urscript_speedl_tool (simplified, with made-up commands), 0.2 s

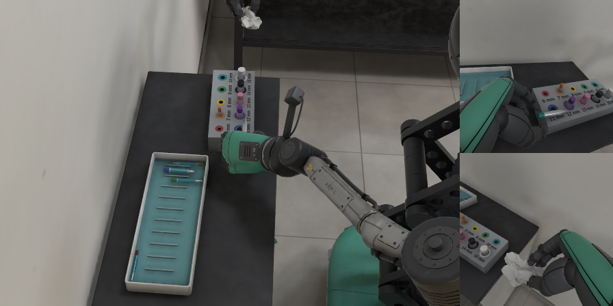R 31 841 1146, 5 93 -36, -99 0 -13, 8, tips 11 29 125, 25 53 126, 6 52 128, -10 43 56, -22 42 51. L 28 909 833, 5 70 71, 100 -1 -7, 14, tips 15 -26 124, 15 -67 125, 6 -43 74, -10 -41 66, -21 -39 60. Base. Camera 960, 0 75 66, 100 0 0

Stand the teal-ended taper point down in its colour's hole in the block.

right: speedl(in_tool([0.000, 0.000, 0.000, 0.00, 0.00, 0.00]), a=5)
right: rq_move(255)
right: set_thumb([0.000, 0.000, 0.000])
right: set_index([0.000, 0.000, 0.000])
right: set_middle([0.000, 0.000, 0.000])
right: set_ring([0.000, 0.000, 0.000])
right: set_little([0.000, 0.000, 0.000])
left: speedl(in_tool([0.000, 0.000, 0.000, 0.00, 0.00, 0.00]), a=5)
left: rq_move(236)
left: set_thumb([-0.001, -0.021, 0.000])
left: set_index([0.001, 0.027, 0.000])
left: set_middle([0.000, 0.000, 0.000])
left: set_ring([0.000, 0.000, 0.000])
left: set_little([0.000, 0.000, 0.000])
set_base([0.000, 0.000, 0.00])
